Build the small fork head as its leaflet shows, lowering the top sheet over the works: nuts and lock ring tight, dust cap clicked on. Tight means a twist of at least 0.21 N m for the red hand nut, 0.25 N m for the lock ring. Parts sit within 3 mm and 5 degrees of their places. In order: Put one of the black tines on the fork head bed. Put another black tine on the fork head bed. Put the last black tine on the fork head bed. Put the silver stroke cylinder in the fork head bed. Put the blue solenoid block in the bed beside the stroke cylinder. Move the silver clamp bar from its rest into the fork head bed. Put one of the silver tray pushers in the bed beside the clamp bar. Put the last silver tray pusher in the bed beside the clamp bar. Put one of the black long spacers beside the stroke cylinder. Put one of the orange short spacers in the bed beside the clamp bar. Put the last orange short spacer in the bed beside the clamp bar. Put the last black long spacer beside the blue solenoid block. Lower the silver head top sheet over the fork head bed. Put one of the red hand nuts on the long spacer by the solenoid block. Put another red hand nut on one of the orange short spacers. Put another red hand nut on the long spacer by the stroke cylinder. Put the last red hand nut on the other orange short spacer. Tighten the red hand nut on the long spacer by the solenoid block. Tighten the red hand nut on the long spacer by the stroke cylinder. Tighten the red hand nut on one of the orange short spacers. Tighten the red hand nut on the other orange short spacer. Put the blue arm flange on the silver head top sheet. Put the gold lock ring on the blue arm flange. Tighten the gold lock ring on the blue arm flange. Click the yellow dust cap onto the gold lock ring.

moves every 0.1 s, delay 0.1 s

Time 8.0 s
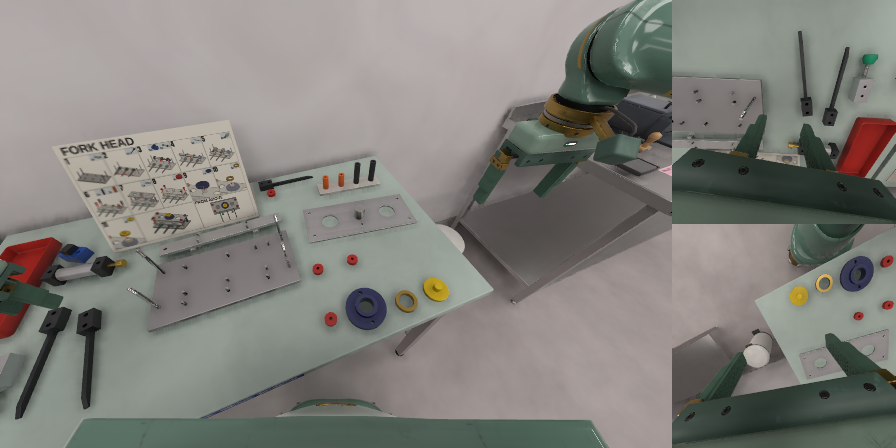C549 R579569324500600500401500487110e625522269 L374595286499599515401501483048e368566212 E500549

L458532506505493502500
L458532506505493503500
L458532506506493503500
L459532505506493503500e524536518
L461532505505493503500e523531521
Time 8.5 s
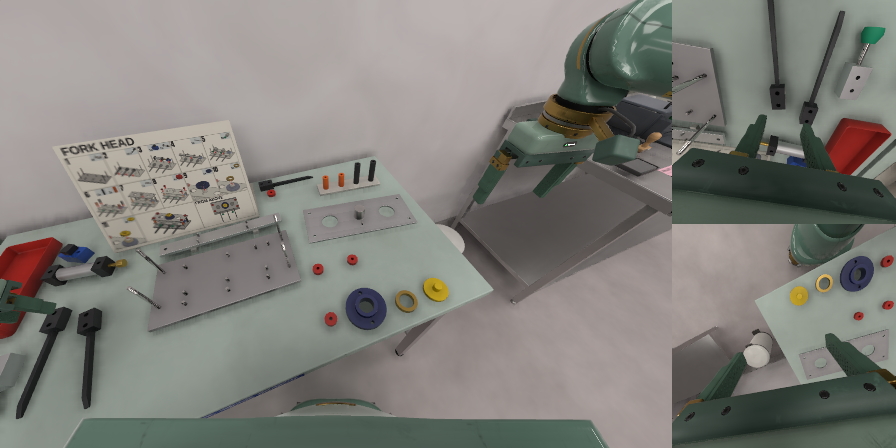C549 R579570324500600500401500487110e625522269 L350614290493597524405501469048e381590217 E500549

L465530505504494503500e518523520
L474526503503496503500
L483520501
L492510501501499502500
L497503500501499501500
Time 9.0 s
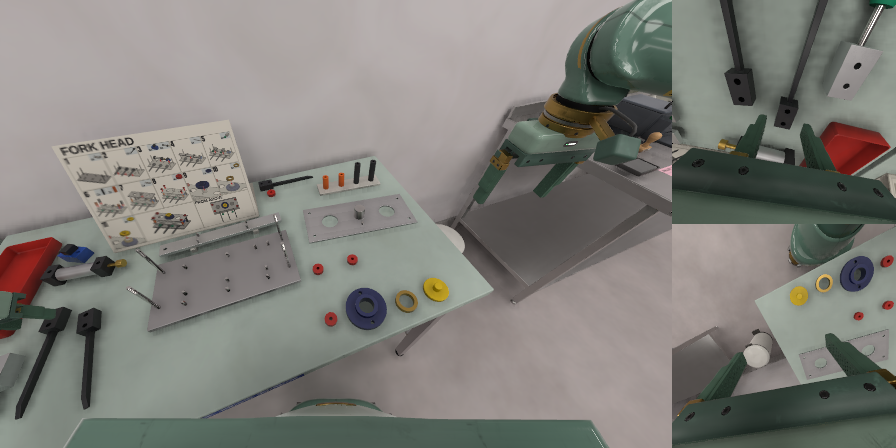C549 R579569324500600500401500487110e625522269 L338626292489595528407500464048e387597223 E500549

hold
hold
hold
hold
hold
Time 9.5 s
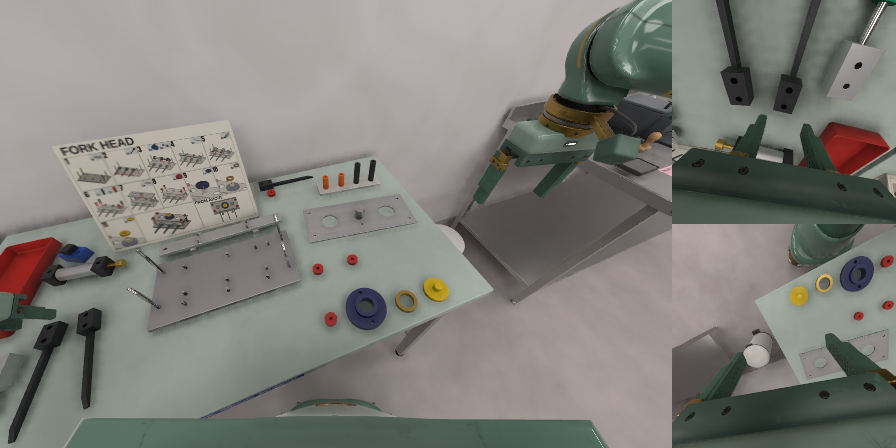C549 R579569324500600500401500487110e625522269 L338626292489595528407500463048e387597223 E500549

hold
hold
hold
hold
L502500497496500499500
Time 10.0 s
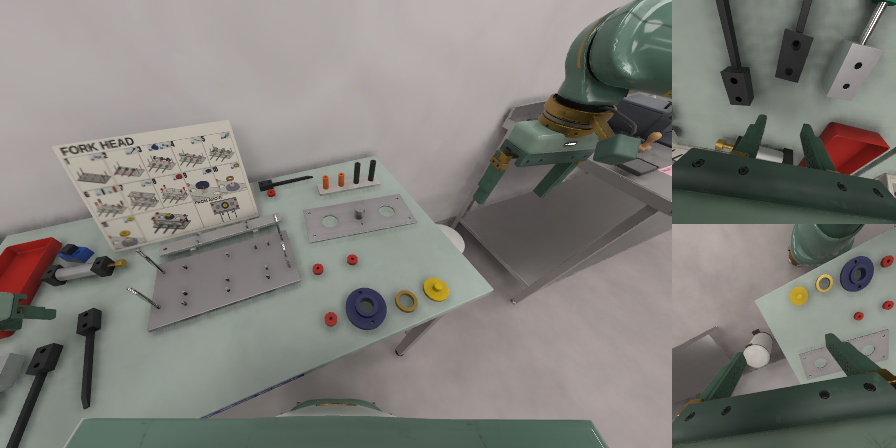C549 R579569324500600500401500487110e625522269 L338626292489595528407500463048e387597223 E500549

L504500493491500497500
L506500490487500495500
L507500488485501494500
L507500488484501493500
L507499487484501493500
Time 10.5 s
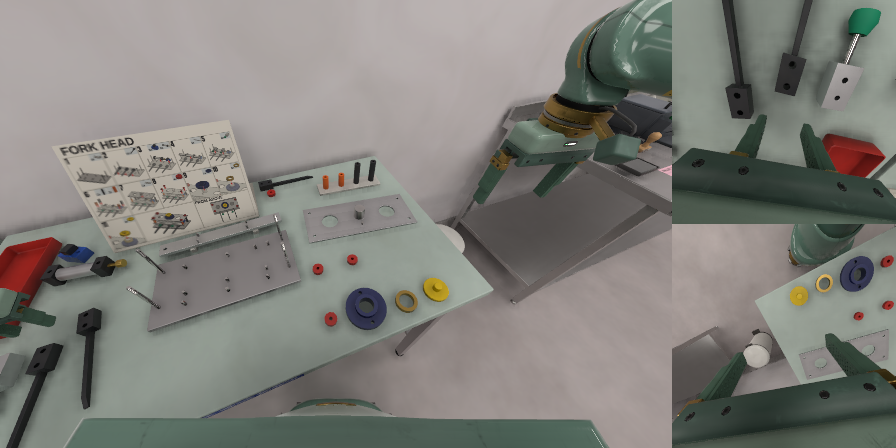C549 R579569324500600500401500487110e625522269 L341626287497600506407500464048e380589224 E500549

L507499487484500493500
L507499487484500494500
L506499488484501494500e480468506
L506499488485501494500
L507499488489500496500
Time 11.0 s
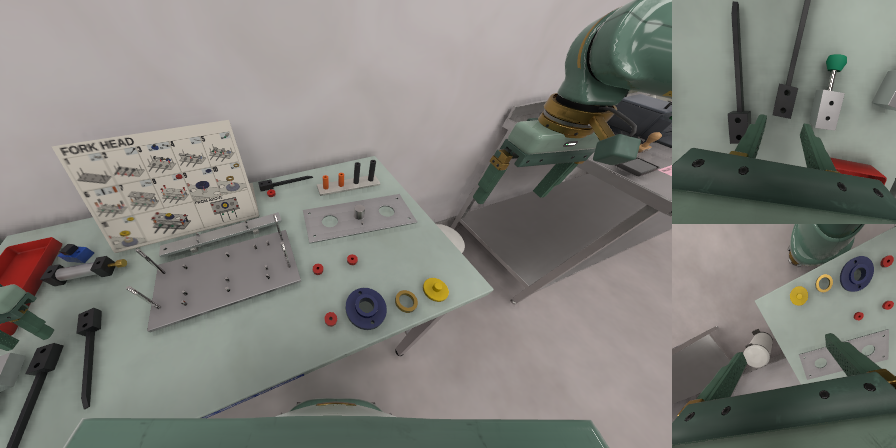C549 R579570324500600500401500487110e625522269 L344626280508597477406499466048e370575227 E500549

L507499488494500497500
L505500492
hold
hold
hold
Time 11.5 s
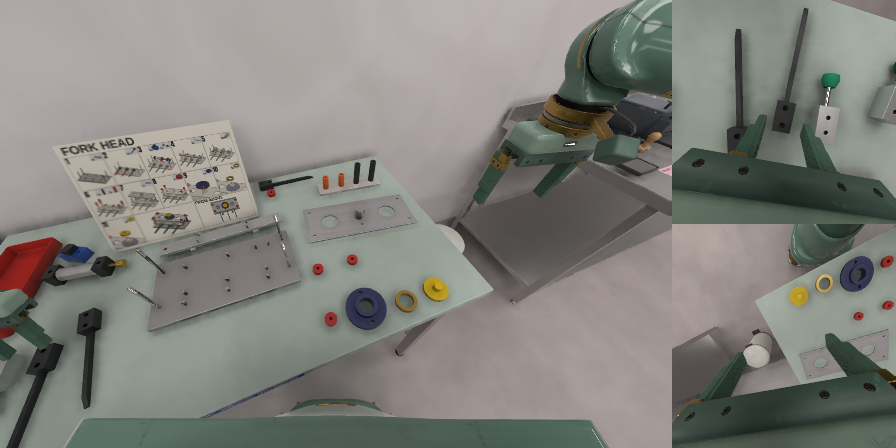C549 R579570324500600500401500487110e625522269 L346626277510595471406500466048e368572226 E500549

L500508500e501502501
L500517500500499500500e502505502
L500521499e504509502
L500520499e506512502
L501515500e506511502
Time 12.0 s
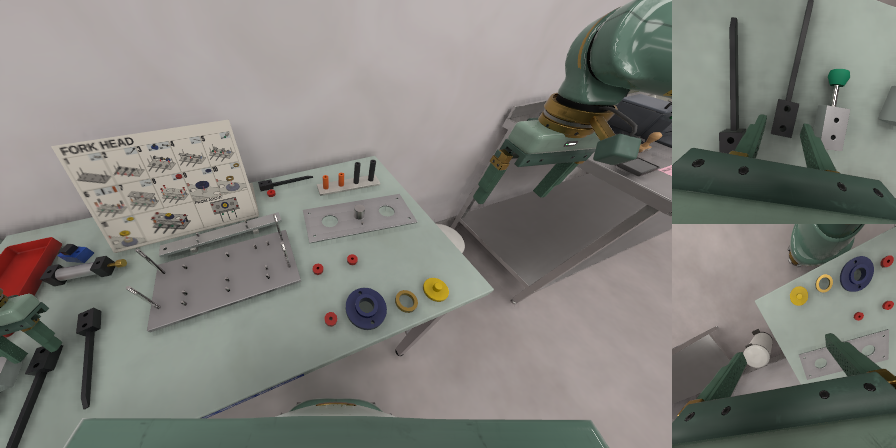C549 R579569324500600500401500487110e625522269 L346634277511595471406500465048e370575227 E500549

L501511500
hold
hold
hold
hold
L500500500500500500460
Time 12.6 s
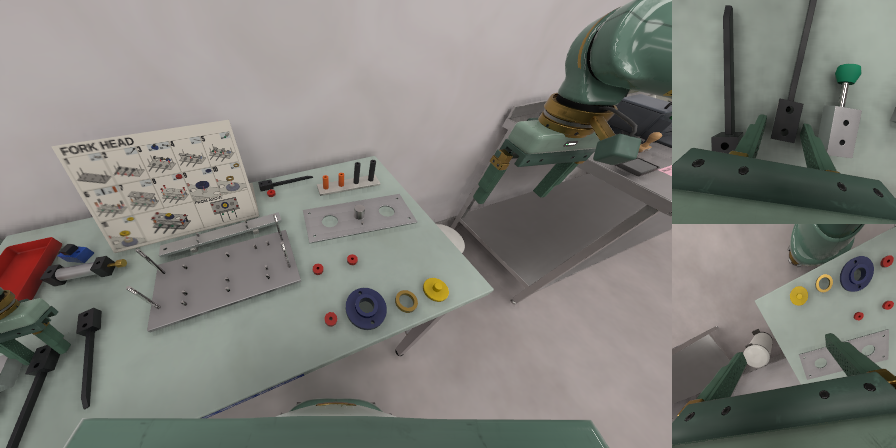C549 R579569324500600500401500487110e625522269 L346637277511595472406500465048e371578227 E500549

L500500500500500500460
L500500500500500500464
hold
L500493499
L500482499
L500473500
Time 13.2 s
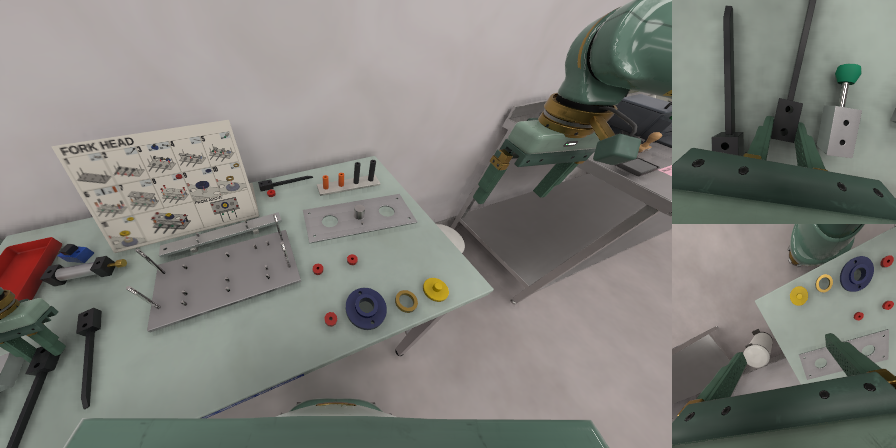C549 R579569324500600500401500487110e625522269 L346635277511595472406500465030e370575226 E500549

L501472500
L500478500
L500489500
L500496500
hold
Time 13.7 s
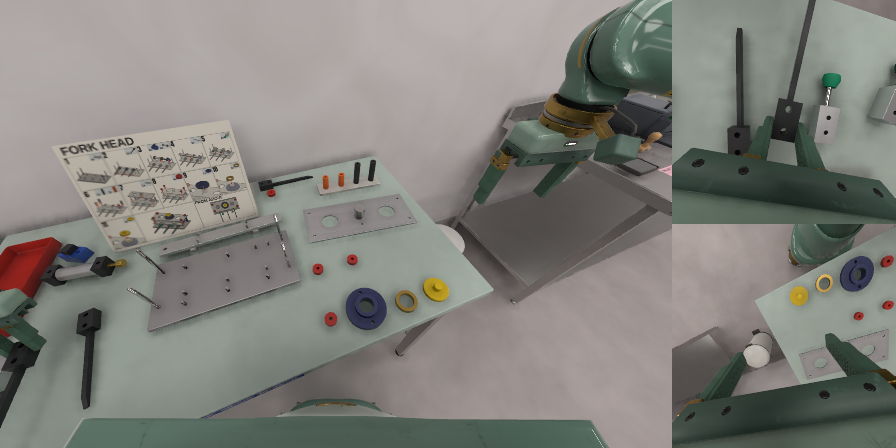C549 R579569324500600500401500487110e625522269 L346626277511595472406500465030e367569225 E500549

hold
hold
hold
L500498499
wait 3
L501485500499500500500e497492500
L503470501
L508458503
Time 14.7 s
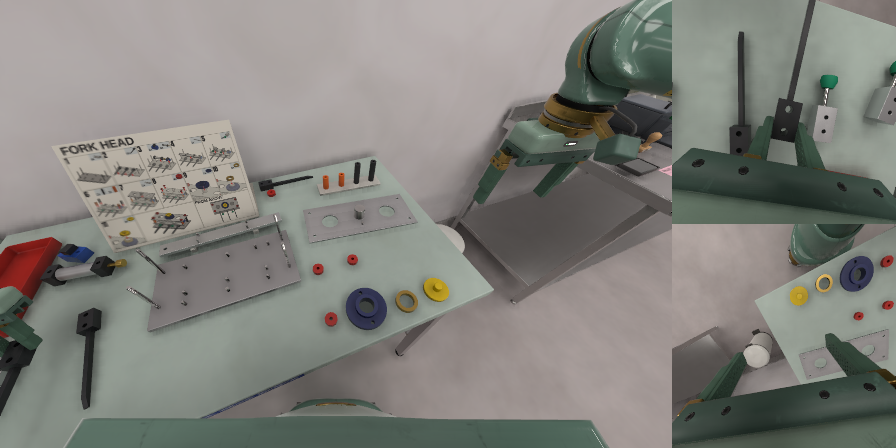C549 R579569324500600500401500487110e625522269 L347620277510595472406500465030e366566224 E500549

L516454506
L525456510
L534462513
L541472516
L546482517
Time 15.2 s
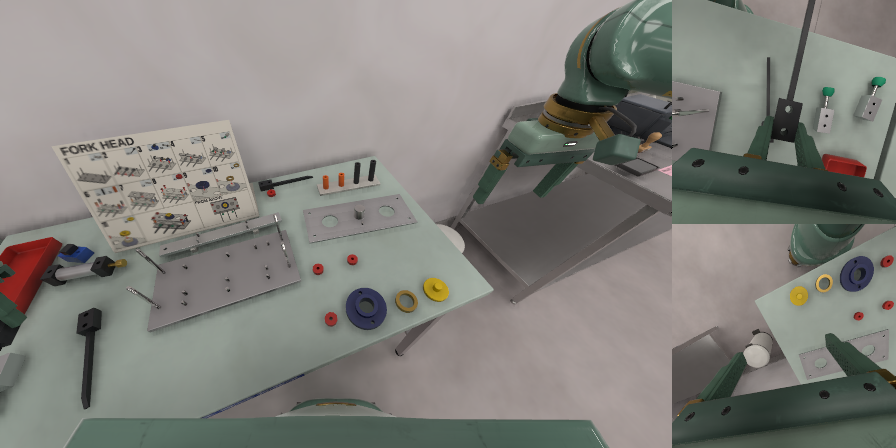C549 R579569324500600500401500487110e625522269 L361601282510595471406499465030e362551226 E500549

L549490518
L550495518
L550497519499501499500
L550498520
L549499521
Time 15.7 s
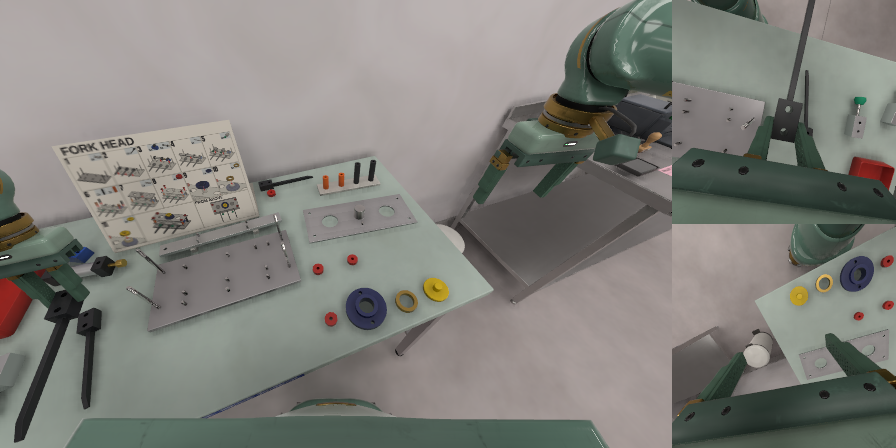C549 R579569324500600500401500487110e625522269 L387598292510595470406499465030e362537240 E500549

L548499522
L543501527
L536506530
L523523525499500499500
L510540515e516502534
